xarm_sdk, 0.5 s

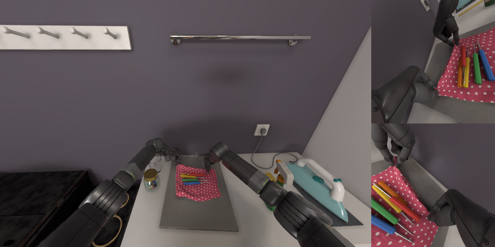R 635 -103 253, -7 -1 -100, 99 15 -8, 0, tips 14 37 126, 16 52 126, 6 45 63, -10 43 56, -22 41 51. L 673 77 252, 6 -8 -99, -60 79 -10, 0, tips 15 -40 125, 16 -53 126, 6 -45 63, -10 -43 56, -22 -42 51. Base. Camera 96 4 821, 89 4 -45, 4 -100 0
right.set_servo_cartesian([634.8, -102.6, 252.6, -175.7, 0.1, 98.9])
right.set_gripper_position(0)
right.move_thumb(14.2, 37.5, 125.7)
right.move_index(16.5, 52.0, 125.8)
right.move_middle(6.5, 45.1, 62.6)
right.move_ring(-10.0, 42.7, 56.1)
right.move_little(-21.7, 41.4, 51.2)
left.set_servo_cartesian([673.1, 77.1, 252.3, -174.1, 0.1, -142.8])
left.set_gripper_position(0)
left.move_thumb(15.3, -39.5, 124.9)
left.move_index(16.3, -53.2, 126.0)
left.move_middle(6.5, -44.8, 62.8)
left.move_ring(-10.0, -42.9, 56.0)
left.move_little(-21.8, -41.5, 50.9)
base.move(0.0, 0.0, 0.0)

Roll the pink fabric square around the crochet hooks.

right.set_servo_cartesian([635.1, -102.3, 246.9, -176.1, 0.2, 99.4])
right.move_thumb(16.4, 57.6, 118.9)
right.move_index(19.9, 33.6, 118.3)
right.move_middle(6.5, 45.1, 62.5)
right.move_ring(-10.1, 42.9, 55.9)
right.move_little(-21.3, 41.4, 51.2)
left.set_servo_cartesian([670.6, 78.4, 244.8, -174.1, 0.1, -142.8])
left.move_thumb(16.2, -56.7, 118.3)
left.move_index(19.1, -36.3, 119.3)
left.move_middle(6.5, -44.5, 63.4)
left.move_ring(-10.2, -43.2, 55.8)
left.move_little(-21.1, -40.7, 51.7)
base.move(0.1, 0.0, 0.0)
